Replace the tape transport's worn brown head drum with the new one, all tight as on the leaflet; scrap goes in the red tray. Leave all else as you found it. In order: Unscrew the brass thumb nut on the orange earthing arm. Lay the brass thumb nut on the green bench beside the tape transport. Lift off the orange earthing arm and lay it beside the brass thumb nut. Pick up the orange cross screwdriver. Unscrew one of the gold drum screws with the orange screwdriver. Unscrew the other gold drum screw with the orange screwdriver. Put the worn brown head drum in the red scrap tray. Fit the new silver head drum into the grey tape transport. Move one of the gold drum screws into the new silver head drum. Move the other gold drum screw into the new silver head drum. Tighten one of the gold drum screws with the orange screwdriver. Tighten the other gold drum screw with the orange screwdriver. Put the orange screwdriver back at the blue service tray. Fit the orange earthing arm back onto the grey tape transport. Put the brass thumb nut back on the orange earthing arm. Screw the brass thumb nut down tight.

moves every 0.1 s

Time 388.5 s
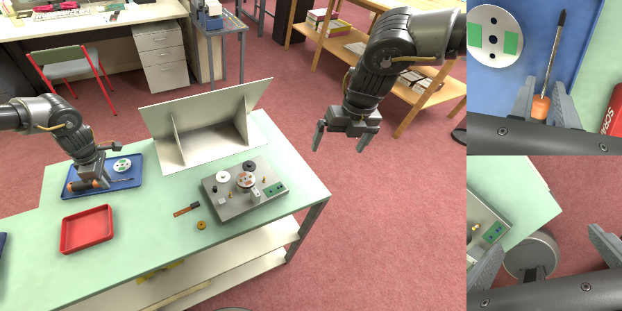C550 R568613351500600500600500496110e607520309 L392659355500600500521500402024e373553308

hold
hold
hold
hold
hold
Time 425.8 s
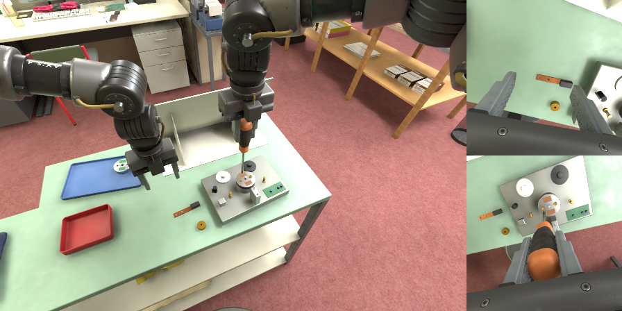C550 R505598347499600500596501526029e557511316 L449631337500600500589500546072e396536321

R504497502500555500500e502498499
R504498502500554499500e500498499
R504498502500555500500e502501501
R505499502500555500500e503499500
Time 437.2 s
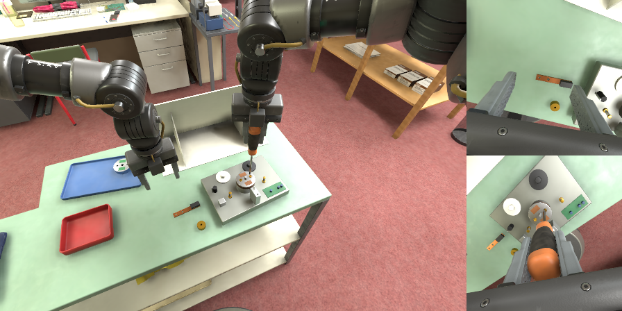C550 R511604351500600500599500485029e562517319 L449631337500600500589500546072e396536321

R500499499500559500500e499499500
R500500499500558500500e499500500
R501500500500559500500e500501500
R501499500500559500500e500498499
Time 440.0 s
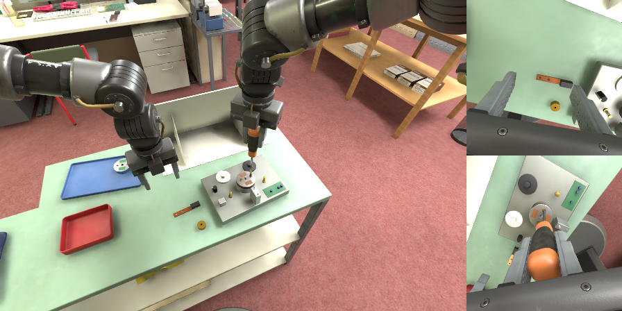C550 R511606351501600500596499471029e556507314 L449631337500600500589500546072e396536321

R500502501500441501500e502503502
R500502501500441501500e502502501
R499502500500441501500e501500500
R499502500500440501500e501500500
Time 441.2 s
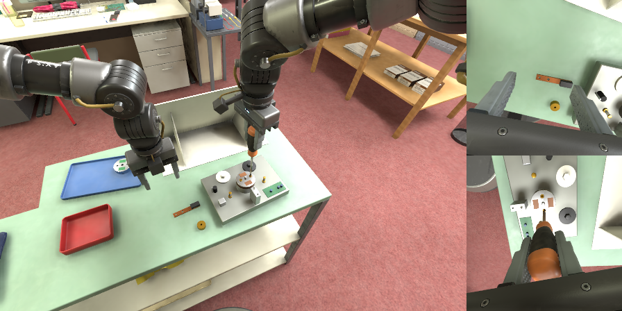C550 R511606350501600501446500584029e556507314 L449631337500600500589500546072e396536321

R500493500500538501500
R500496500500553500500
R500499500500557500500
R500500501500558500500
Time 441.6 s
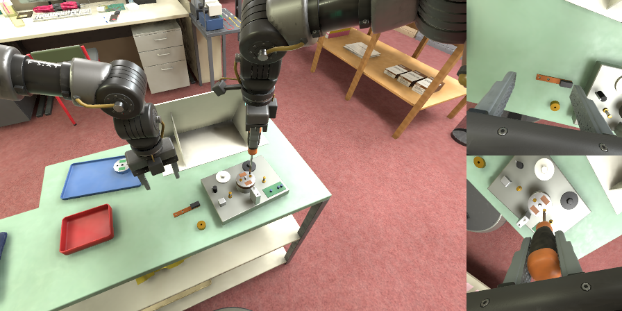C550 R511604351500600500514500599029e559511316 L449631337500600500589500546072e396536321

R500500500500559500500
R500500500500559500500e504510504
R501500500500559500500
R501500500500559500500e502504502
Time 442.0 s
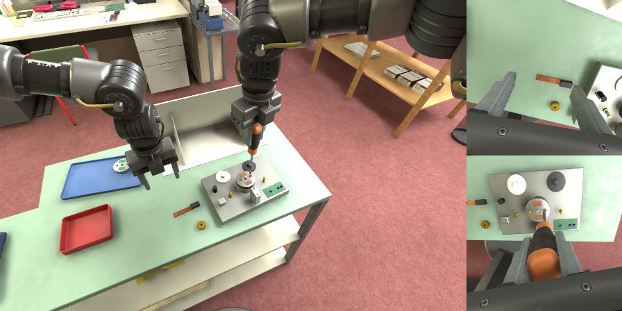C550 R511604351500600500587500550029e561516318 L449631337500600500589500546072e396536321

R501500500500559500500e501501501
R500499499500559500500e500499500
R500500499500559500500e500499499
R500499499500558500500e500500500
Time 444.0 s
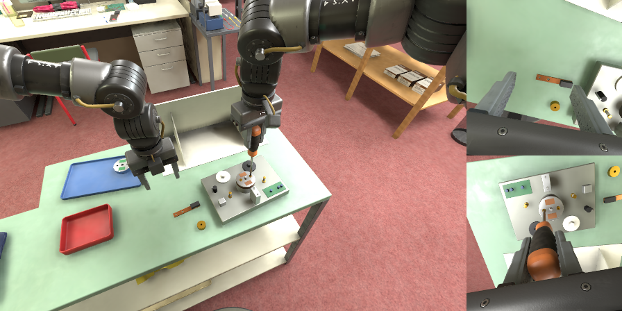C550 R511606351500600500418500443029e561517319 L449631337500600500589500546072e396536321

R500502499500441500500e496488495
R500502499500441500500
R500502500500440500500
R500502501500440500500e492487494
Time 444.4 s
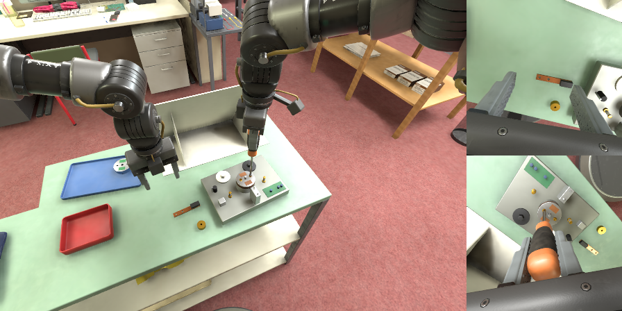C550 R512606351500600500491500400029e560512317 L449630337500600500589500546072e396536321

R500502500500439500500
R500502500500440500500
R500502500500439500500e494494497
R500502500500439500500e497498499
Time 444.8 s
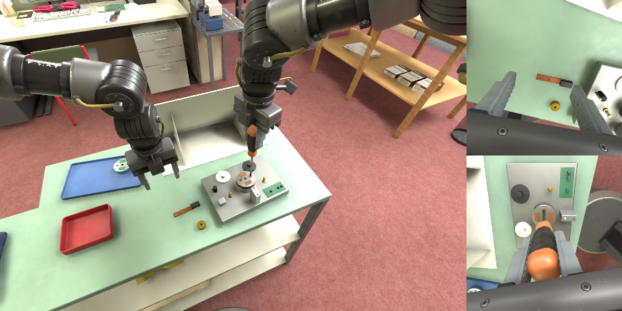C550 R512606351500600500573500432029e556508315 L449631337500600500589500546072e396536321

R500502500501440500500e499500500
R500502501500440500500e500502501
R500502501500440500500e501502501
R499502501500440501500e501500500
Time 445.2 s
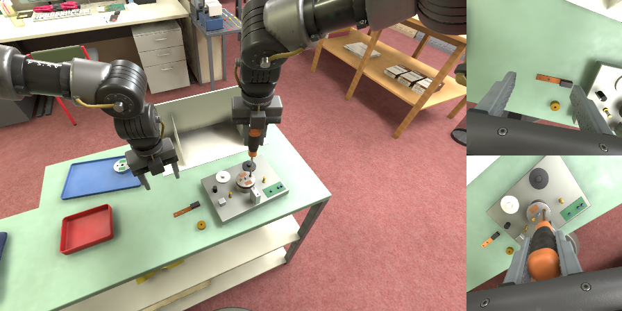C550 R511606351501600500599499514029e555508314 L449631337500600500589500546072e396536321

R499502500500440501500e501500500
R499502500500441501500e503502501
R499502500500441501500e504502501
R499502500500440501500e503500500
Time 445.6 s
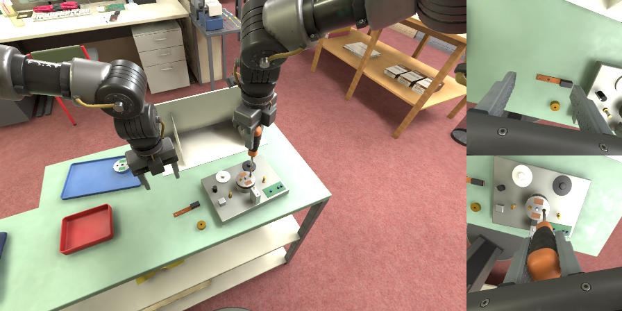C550 R511606351501600500551500586029e555507314 L449631337500600500589500546072e396536321

R499502500500440501500e503501501
R499502500500440501500
R500502500499441501500e502500500
R500501500499446501500e505504502
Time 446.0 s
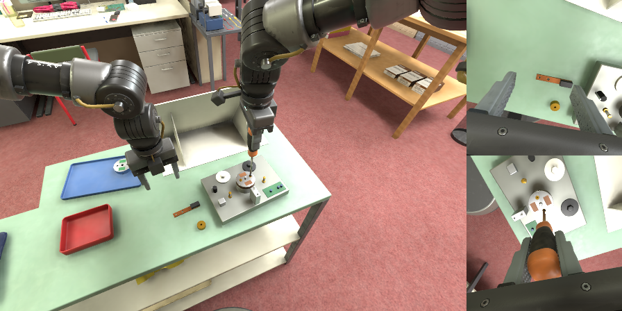C550 R511606351501600500465500594029e555507314 L449631337500600500589500546072e396536321

R500497499500477501500
R499493499500512501500
R499493500500538501500
R500497500500553501500
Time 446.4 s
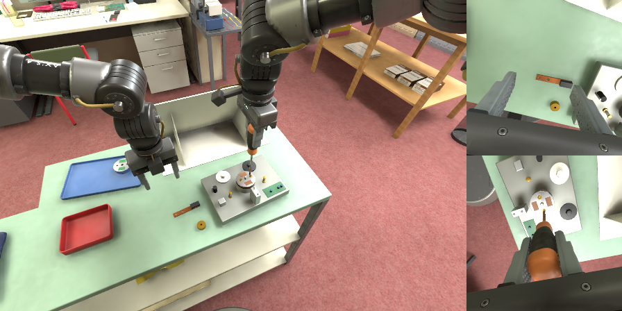C550 R511604351500600500471500596029e557508315 L449630337500600500589500546072e396536321

R501499501500558500500
R501500501499559500500
R500500500500558500500
R500500500500559500500e503509504
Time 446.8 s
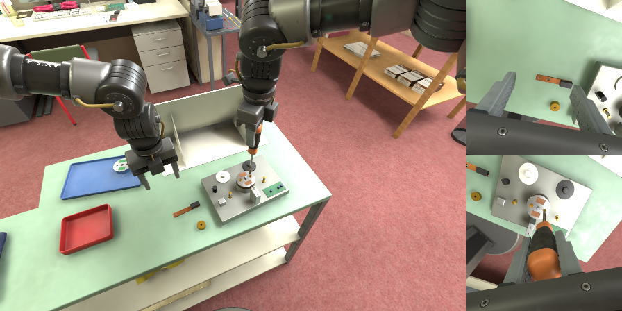C550 R511604351500600500556500583029e560514317 L449630337500600500589500546072e396536320

R500500499500558500500
R500499499500559500500e502506503
R501500500500559500500e501504502
R501500500500559500500e499500500
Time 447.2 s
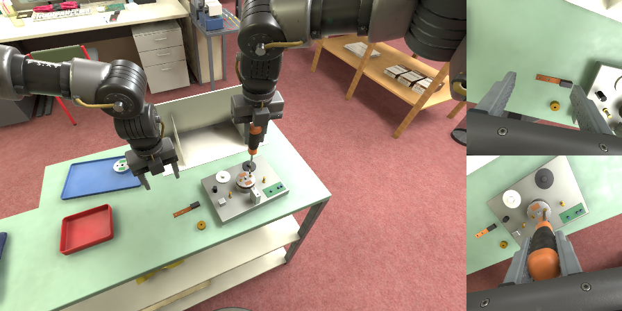C550 R511604351500600500600500508029e562517319 L449631337500600500589500546072e396536321

R500500500500559500500e498498499
R500499499500559500500e499499500
R500499499500559500500e499499500
R501500499500558500500e501500500
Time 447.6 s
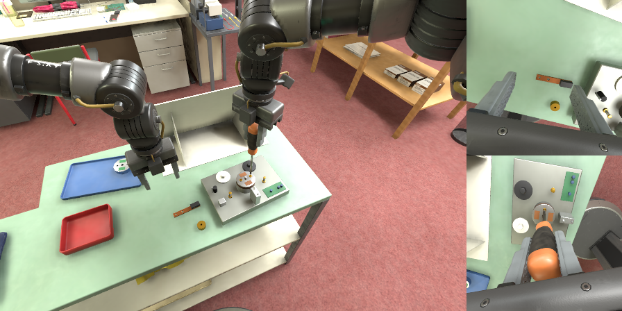C550 R512604351500600500568500426029e562516318 L449631337500600500589500546072e396536321

R501500500500558500500e500500500
R500500500500559500500e500500500
R500499499500558500500e499500500
R500499499500558500500e500498499
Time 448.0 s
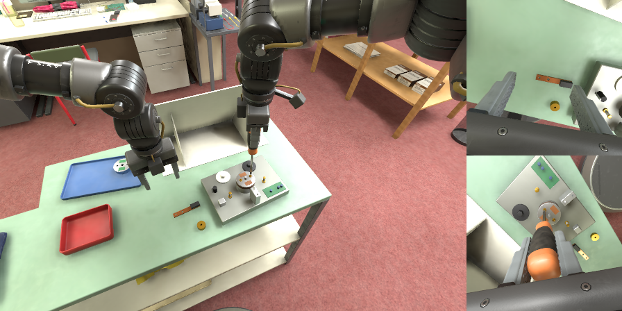C550 R512604351500600500485500401029e562516318 L449631337500600500589500546072e396536321

R500500499500558500500e500502501
R500503499500558500500e500502501
R500506500500545501500
R499507500500531501500e501506502
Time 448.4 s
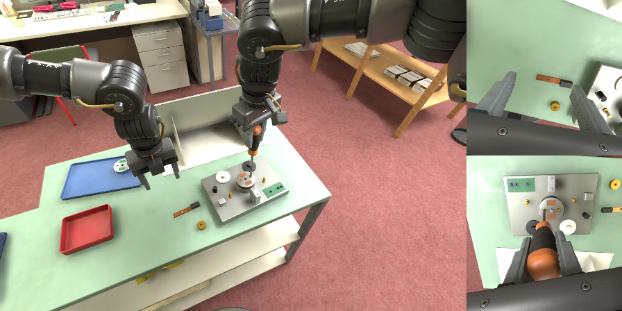C550 R512605350500600500418500443029e562518319 L449631337500600500589500546072e396536321

R500505500500516500500
R500502499
hold
hold
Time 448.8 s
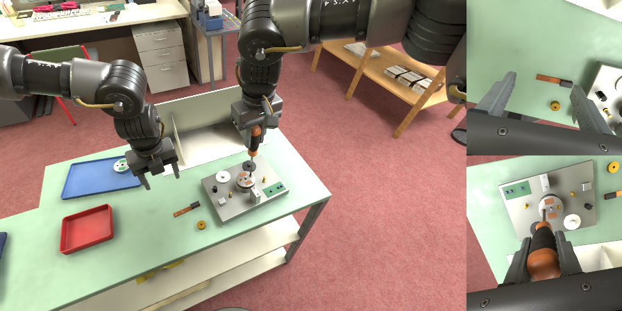C550 R512606351500600501410500455029e562518319 L449631337500600500589500546072e396536321

R500502500499476500500
R500502500499453500500
R500502499500445500500e495489496
R500502499500444500500
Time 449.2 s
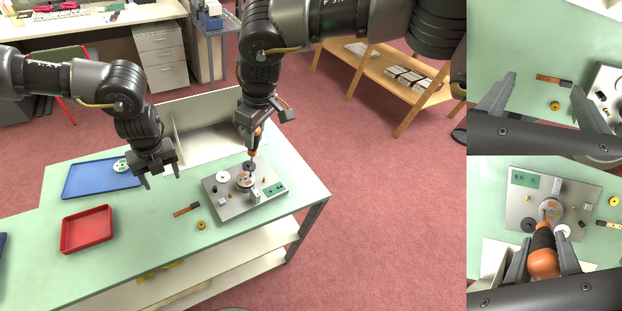C550 R511606351500600500447500415029e561515318 L449631337500600500589500546072e396536321

R500502500500444500500
R500502500500444500500e492488494
R500502500500445500500
R500502500500444500500
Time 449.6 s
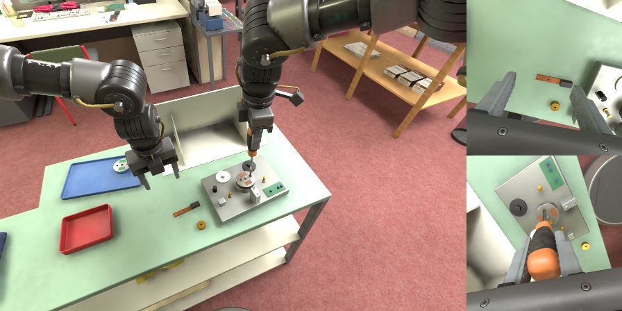C550 R512606351500600500527500404029e558510316 L449631337500600500589500546072e396536321

R500502501500444500500
R500502501500444500500e494495497
R499502500501444500500e498500500
R499502500501444500500e501503502
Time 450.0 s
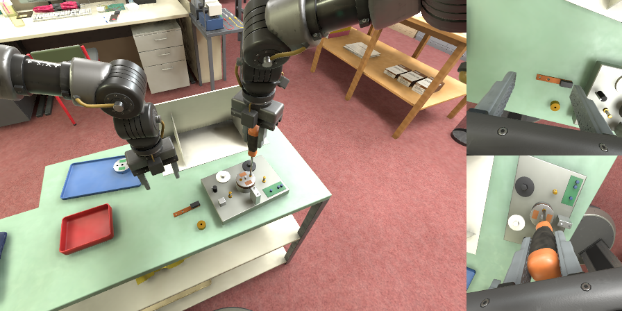C550 R512606351500600500590500456029e556507314 L449630337500600500589500546072e396536321

R500502501500445500500
R500502501500444501500e502501501
R500502501500444501500
R499501501500448501500e501501501
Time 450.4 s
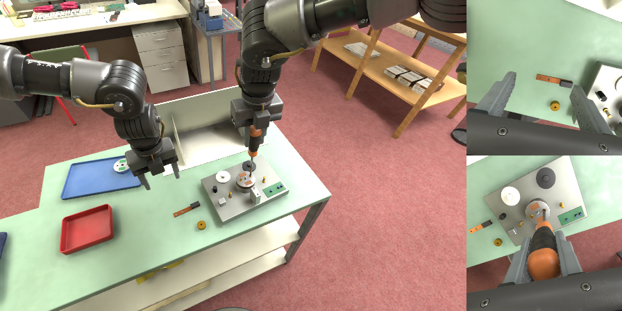C550 R511606351501600500593500537029e555507314 L449631337500600500589500546072e396536321

R499497500500467501500
R499493500501492501500
R500493500501522501500
R501496500500546500500
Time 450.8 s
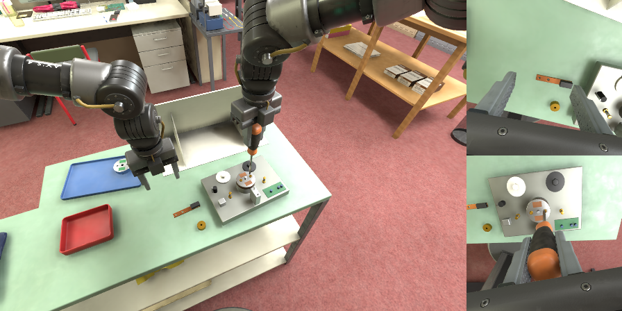C550 R511604351500600500587500549029e557507314 L449631337500600500589500546072e396536321

R501499500499557500500
R500500500500559500500
R500501500500559500500
R500500499500559500500e503510504
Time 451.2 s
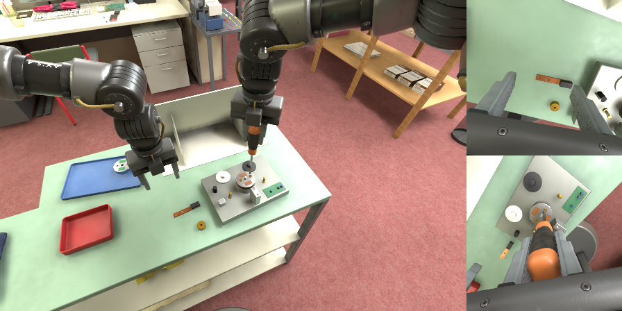C550 R511604351500600500593500463029e560513317 L449631337500600500589500546072e396536321

R501499499500558500500
R501499499500559500500e502509504
R500500500499559500500e500506503
R500501499499558500500e499502501
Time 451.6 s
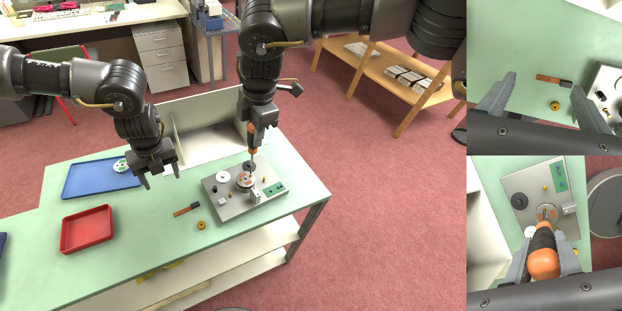C550 R512604351500600500528500404029e562516318 L449631337500600500589500546072e396536321

R500500499500558500500e500499500
R500499499500558500500e500502501
R500500499500559500500e500501500
R500503500500557500500e500503501
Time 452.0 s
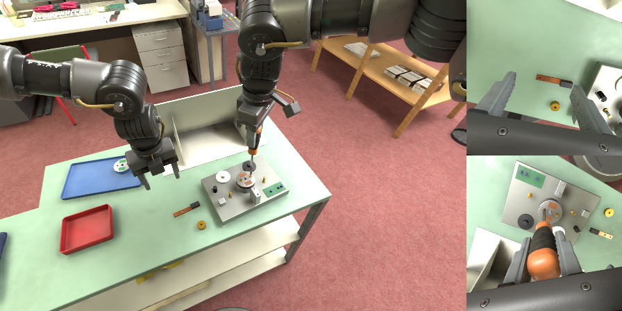C550 R512604350500600500443500418029e562517319 L449631337500600500589500546072e396536321

R499505500500544500500e499502501
R499507500500530500500e499502501
R500505499500516500500e500503501
Re501501500
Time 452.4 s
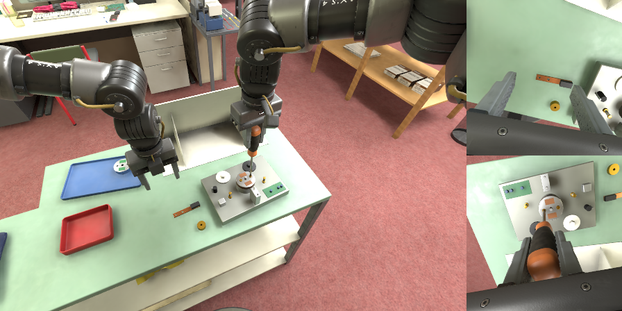C550 R511606351500600500411501455029e561518319 L449631337500600500589500546072e396536321

hold
hold
R500502500499476500500
R500501500499453500500
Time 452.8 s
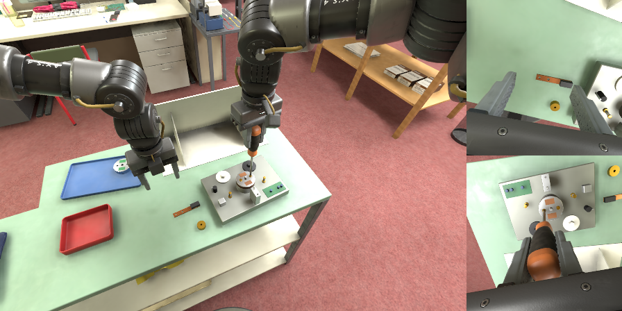C550 R511606351500600500418500443029e561517319 L449631337500600500589500546072e396536321

R500501499500445500500
R501501499500444500500e495487495
R501501500500445500500
R500501500500445500500
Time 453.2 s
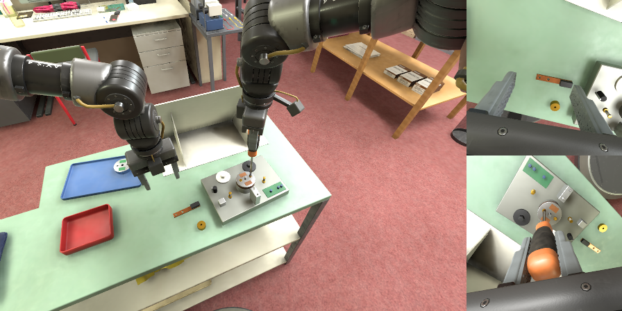C550 R512606351500600500486500401029e559512317 L449631337500600500589500546072e396536321

R500501501500444499500e490488493
R500501501500446499500
R500501500500446500500e495493496
R500501500500446500500e499499500
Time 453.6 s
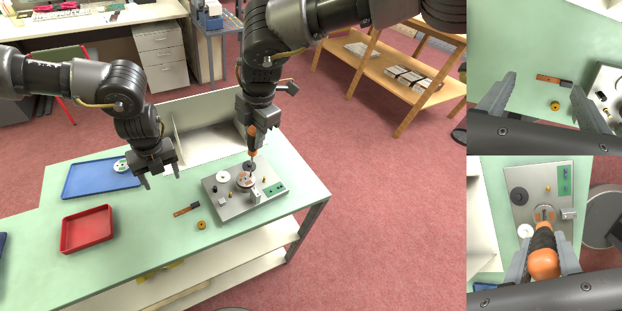C550 R512606351500600500565500424029e556507314 L449631337500600500589500546072e396536321

R500501501500445500500
R500501501500445500500e500501500
R499501500501445500500
R500501500500445501500e501500500
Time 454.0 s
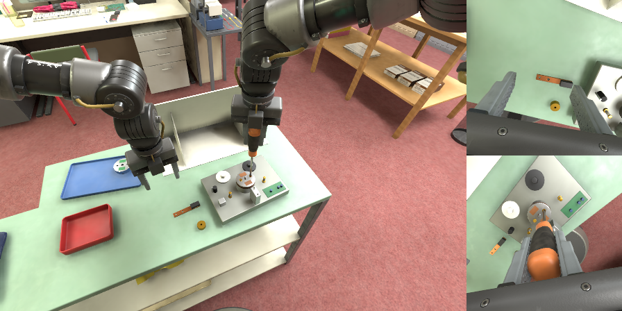C550 R511606351501600500600499499029e555506314 L449631337500600500589500546072e396536321

R500501501500446501500e504504503
R499501501500446501500e502503502
R499501500500446501500e501500500
R499501500500445501500e501500500
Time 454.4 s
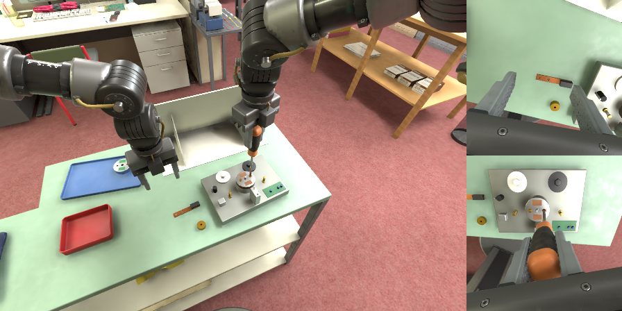C550 R511606351500600500569500573029e555507314 L449631337500600500589500546072e396536321

R499501500500445501500e502501501
R499501500500445501500e502502501
R499501500500445501500e503501501
R499500500500448501500e502500500
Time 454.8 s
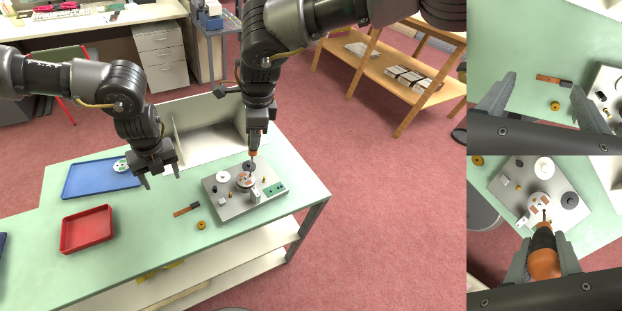C550 R511606351501600500492500600029e555507314 L449631337500600500589500546072e396536321

R499497500500463501500
R499493499500481501500
R499494499500493501500
hold
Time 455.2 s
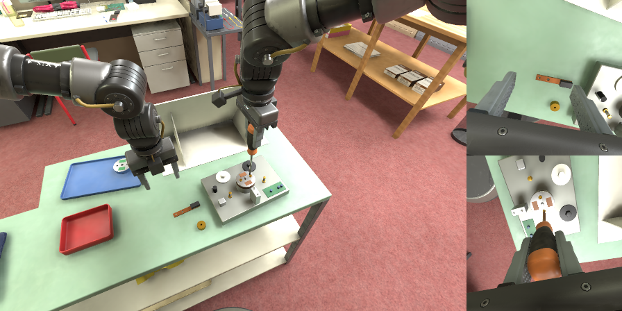C550 R511604350500600500457500590029e555505313 L449631337500600500589500546072e396536321

R501499500
hold
hold
hold
hold
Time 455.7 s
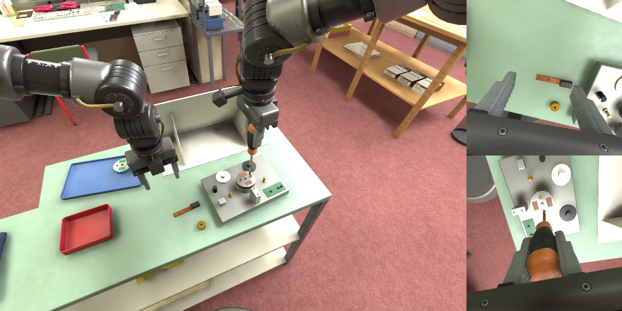C550 R511604350500600500457500590029e556505313 L449631337500600500589500546072e396536321

R500499500
hold
hold
R506488500 L514501503
R516478500500501500500 L530501506
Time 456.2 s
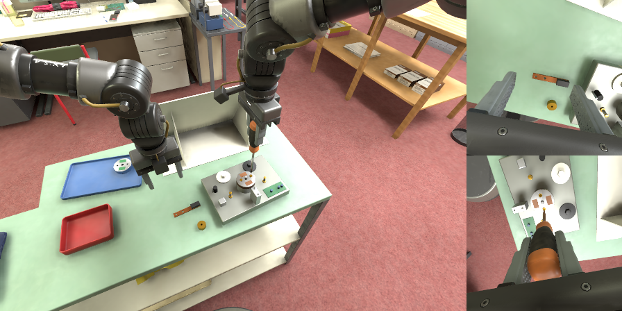C550 R513600351500600500457499590029e557503312 L453631338501600500589499546072e399536322

R534480499500502500500e532490495 L544502508
R551488499500502500500e544495497 L553502509
R560493500499503500500e552499496 L560502511
R562495501499503500500e552502494 L561503512
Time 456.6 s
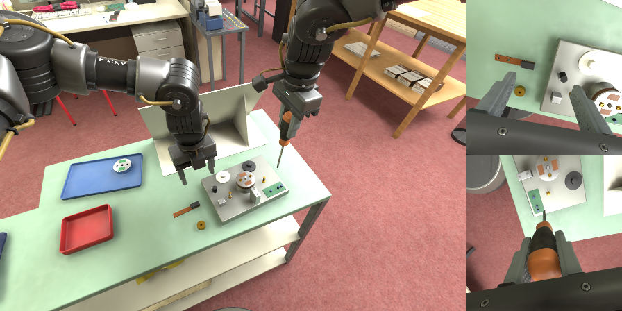C550 R535595350499600500461500592029e574500310 L476632343500600499589500546072e419538327

R560497500500502500500e551507493 L559504511
R557497500500502499500e548508491 L556503510501500500500
R551497500500502499500e541510491 L550503509
R544497500500502500500e534508491 L544504508
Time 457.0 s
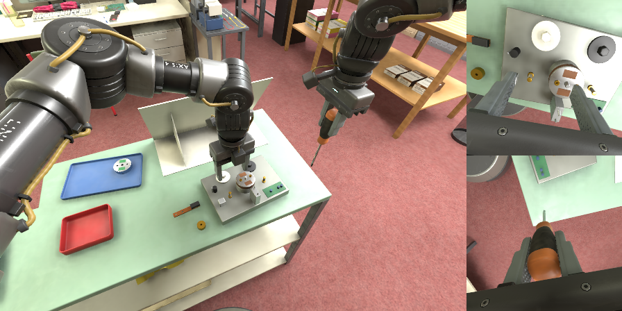C550 R558594351499600500463500593029e595504306 L499634347500600500589500546072e444540328

R534498499 L532507506
R524498500500501499500 L521508504
R511499500500501499500 L509507503
L501505501
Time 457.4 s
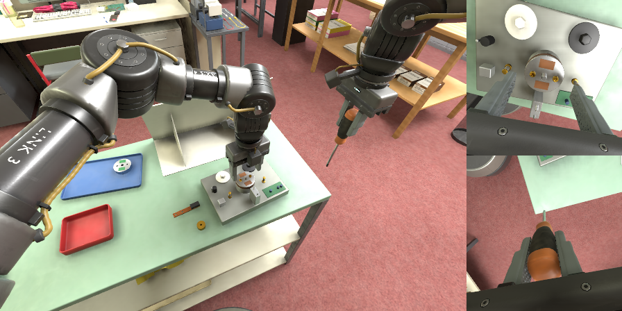C550 R568594351500600500465500594029e603505303 L508637349500600500589500546072e456544326

hold
hold
hold
L501509500
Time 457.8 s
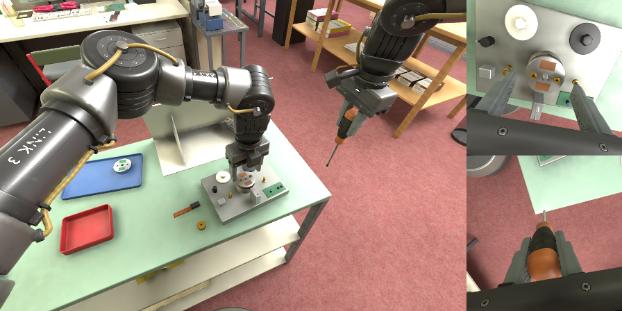C550 R567594351500600500465500594029e603505303 L508638349500600500589500546072e456544327

L500519501
L499522501
L499519500
L500512499
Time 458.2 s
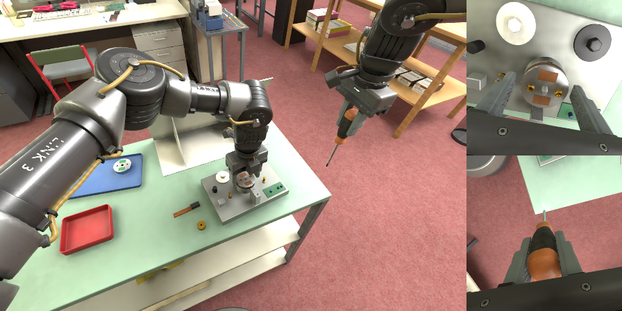C550 R567594351500600500465500594029e603505303 L508646349500600500589500546072e457550326

L500506499
L500502500
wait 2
L500500500500500500460
L500499500500500500460
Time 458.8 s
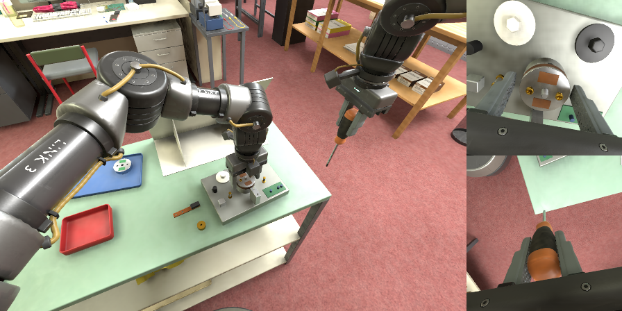C550 R567594351500600500465500594029e603505303 L508647349500600500589500546072e457552326

L500499500500500500460
L500500500500500500460
L500499500500500500490
L500496500500500500490
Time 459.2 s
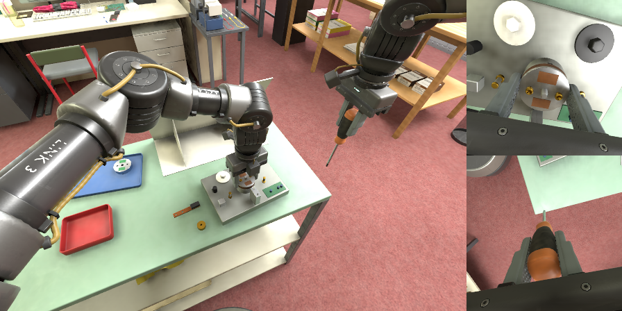C550 R567594351500600500465500594029e603505303 L508647349500600500589500546059e457552326

L500493499500500500490
L500494499
hold
L499499500
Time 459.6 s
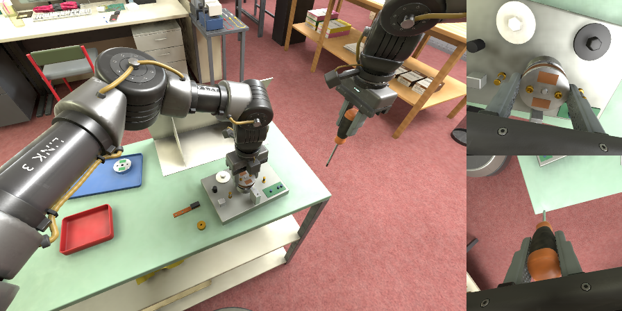C550 R567594351500600500465500594029e603505303 L508645349500600500589500546059e457550326

hold
L500499500
hold
hold
L499484499
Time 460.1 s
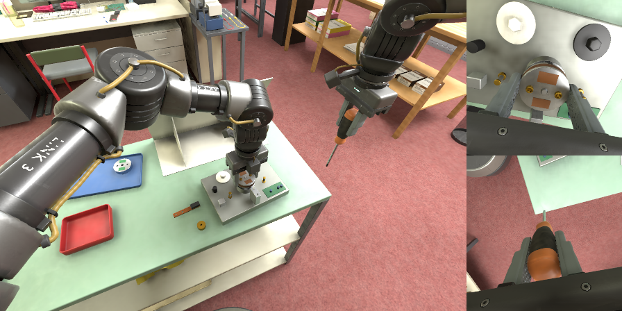C550 R567594351500600500465500594029e603505303 L508645349500600500589500546059e457550326

L496470499
L480468494e474473504
L463475488500501500500
L448488485
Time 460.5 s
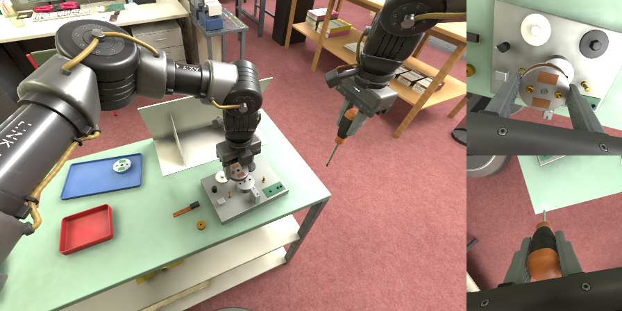C550 R567594351500600500465500594029e603505303 L499633346500600501589500545059e445540328

L441501483499501500500
L440507482499502500500
L440508482e442500495
L439509481499501500500e443501491
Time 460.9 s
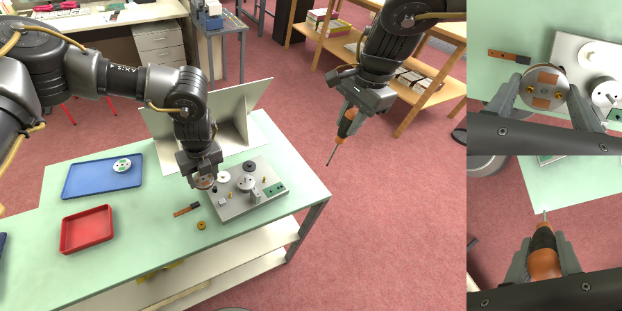C550 R567594351500600500465500594029e603505303 L473635339500600501590500544059e419540328

L440508481499501500500
L439509481
L440509482500501500500
L440509482500502500500
